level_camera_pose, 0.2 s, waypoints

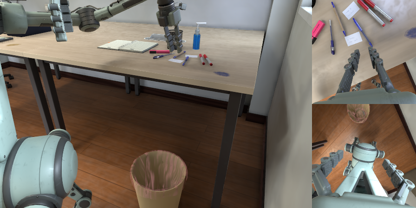R -241 113 596, 0 100 0, 21 0 -98, 116. L 81 231 945, 24 95 22, 76 -4 -65, 30. Camera 1062, 0 47 88, 100 1 0
R440528399500600500521500402116 L520558486524595522576496435030

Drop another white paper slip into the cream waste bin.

L521559499519594528583500445030
